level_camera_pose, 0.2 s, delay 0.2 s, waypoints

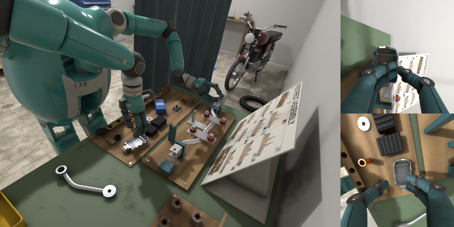R -91 430 504, -1 100 0, 69 1 -72, 36, tips 0 -27 145, 12 26 146, -12 26 147. L 278 419 769, 83 11 -55, 7 -99 -8, 0, tips 0 6 145, 12 -7 146, -12 -7 146. Base. Camera 1346, 5 57 82, 100 -9 0
R477608376499600500569501428036t500500500i500500500m500500500 L569605442583511445507401492000t500500500i500500500m500500500 B500500500

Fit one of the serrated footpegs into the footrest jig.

Rm500500499 L567605439t500467476i500529482m500530481
